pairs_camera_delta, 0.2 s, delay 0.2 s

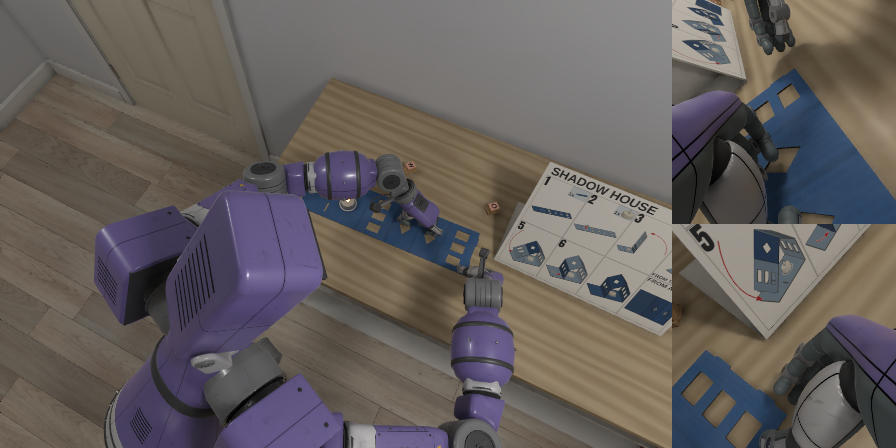R 328 113 1154, -33 -19 92, 91 21 37, 32, tips 15 23 124, 21 70 125, 4 70 125, -12 71 122. L 218 15 1246, 3 42 91, -89 -40 21, 27, tips 16 -17 106, 16 -76 108, 6 -43 75, -10 -40 66. Base. Camera 1160, -3 -42 -91

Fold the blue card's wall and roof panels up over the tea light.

R: position x=-1 y=+6 z=+15 grip=+1 thumb thumb_x=+0 thumb_y=-1 thumb_z=+0 index index_x=+0 index_y=+0 index_z=+0 middle middle_x=+0 middle_y=+0 middle_z=+0 | L: position x=+0 y=+9 z=+21 grip=-1 thumb thumb_x=+0 thumb_y=+0 thumb_z=+0 index index_x=+0 index_y=+0 index_z=-1 middle middle_x=+0 middle_y=+0 middle_z=+0 ring ring_x=+0 ring_y=+0 ring_z=+0 | base forward=+0 left=+0 turn_left=+0.0
